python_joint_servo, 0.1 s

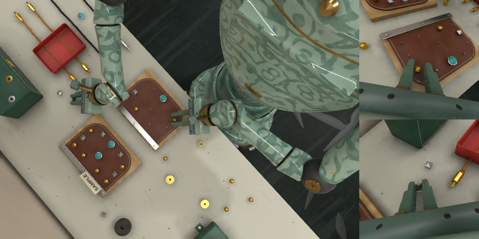R joints 41 46 -77 81 27 -85 -42, 494 -431 29, 49 -59 -64, -76 -65 1, 13. L joints 39 11 -97 94 5 -57 -100, 329 -126 41, 51 -57 -64, -75 -66 0, 21. Torso joints 442. Base. Camera 404 -40 1125, -8 -7 -99, -64 77 -1
right.servo_j([0.715, 0.799, -1.350, 1.412, 0.476, -1.478, -0.737])
right.gripper.move(0.013)
left.servo_j([0.673, 0.192, -1.701, 1.643, 0.088, -1.003, -1.751])
left.gripper.move(0.021)
torso.move(0.442)
base.move(0.000, 0.000, 0.000)

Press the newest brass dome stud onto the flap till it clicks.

right.gripper.move(0.000)
left.servo_j([0.679, 0.199, -1.696, 1.673, 0.109, -1.028, -1.756])
